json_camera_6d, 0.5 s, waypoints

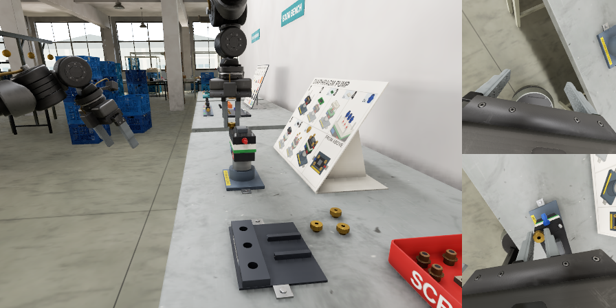R 2 -86 765, 2 95 30, 100 0 -8, 21. L -307 -32 759, 34 78 52, 80 5 -59, 110. Base. Camera 298, -2 -96 -29
{"right": {"position": [0.002, -0.086, 0.765], "rotation": [0.073, -0.298, 0.952, 0.997, 0.001, -0.076], "gripper": 0.021}, "left": {"position": [-0.307, -0.032, 0.759], "rotation": [0.488, -0.621, 0.613, 0.804, 0.048, -0.592], "gripper": 0.110}, "base": [0.000, 0.000, 0.000]}

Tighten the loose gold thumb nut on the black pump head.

{"right": {"position": [0.003, -0.086, 0.763], "rotation": [0.679, -0.230, 0.697, 0.733, 0.185, -0.654], "gripper": 0.036}, "left": {"position": [-0.307, -0.033, 0.759], "rotation": [0.488, -0.621, 0.613, 0.804, 0.048, -0.592], "gripper": 0.110}, "base": [0.000, 0.000, -0.001]}
